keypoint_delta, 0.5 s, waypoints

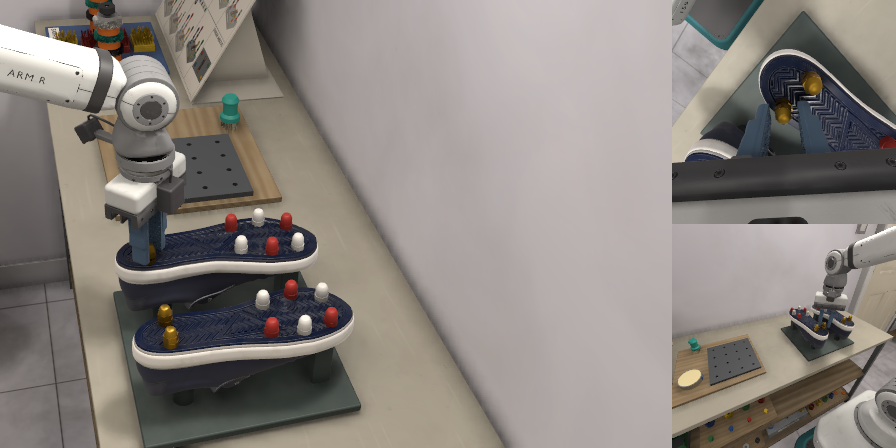R -172 724 885, 0 100 0, 40 0 92, 26. Base. Camera 1663, 6 60 80, 100 -10 0

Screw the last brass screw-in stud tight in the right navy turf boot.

R500500500510500523490500476
